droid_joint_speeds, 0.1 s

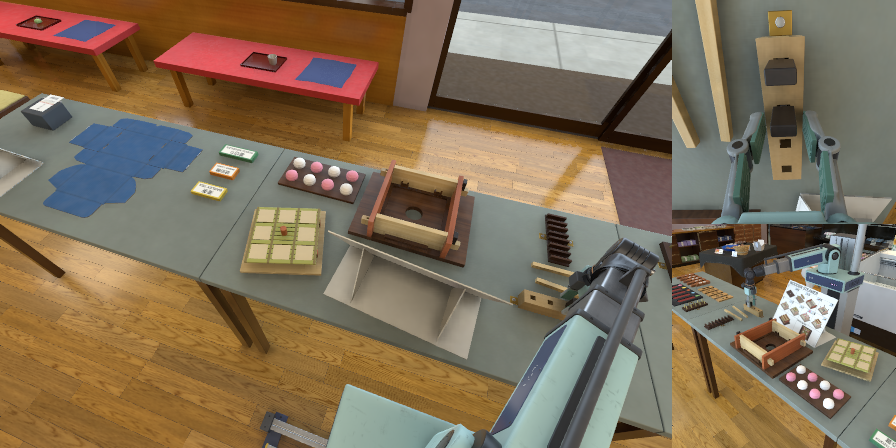R joints 28 80 73 68 0 -80 62, 574 -275 63, 0 0 -100, -100 -1 0, 38. Torso joints 704. Base. Camera 25 195 886, 57 20 -79, 33 -94 0

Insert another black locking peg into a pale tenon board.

[0.00, 0.00, 0.000, 0.000, 0.00, 0.00, 0.00, 1.00, 0.000, 0.000, 0.000, 0.00]
